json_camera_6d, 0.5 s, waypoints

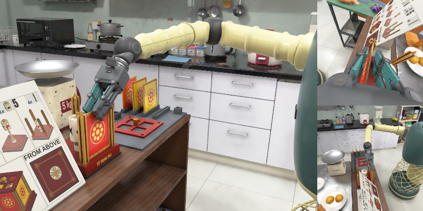R -178 13 900, -35 81 -47, -90 -15 41, 20. Base. Camera 468, 1 -95 -31
{"arm": {"position": [-0.178, 0.013, 0.900], "rotation": [-0.268, -0.565, -0.780, -0.898, -0.146, 0.415], "gripper": 0.020}, "base": [0.000, 0.000, 0.000]}

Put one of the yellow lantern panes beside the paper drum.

{"arm": {"position": [-0.152, -0.072, 0.947], "rotation": [-0.268, -0.565, -0.781, -0.897, -0.150, 0.416], "gripper": 0.023}, "base": [0.000, 0.000, 0.000]}
